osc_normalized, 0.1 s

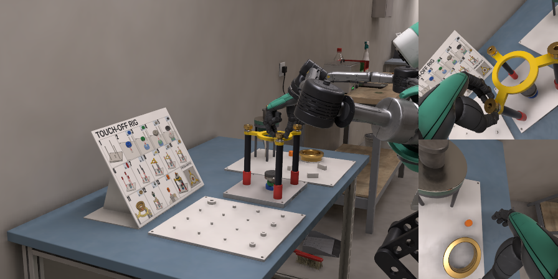R 561 -452 124, -27 18 -95, 78 -53 -33, 96, tips 15 -25 116, 21 119 116, 4 120 117, -12 120 114, -28 115 94. L 472 87 220, 0 3 -100, -99 13 0, 24, tips 16 -27 125, 24 -66 125, 6 -65 125, -10 -42 56, -22 -41 51. Base. Camera -87 1592 587, 46 -86 -24, -88 -47 1

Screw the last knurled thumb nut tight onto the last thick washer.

[0.000, 0.000, 0.000, 0.000, 0.000, 0.000, -1.00, 0.000, 0.000, 0.000, 0.000, 0.000, 0.000, 0.000, 0.000, 0.000, 0.000, 0.000, 0.000, 0.000, 0.000, 0.000, 0.058, 0.017, -0.004, -0.009, -0.011, 0.012, 0.50, 0.000, 0.015, 0.001, 0.000, 0.000, 0.000, 0.000, -0.013, 0.000, 0.000, 0.000, 0.000, 0.000, 0.000, 0.000, 0.000, 0.000, 0.000]
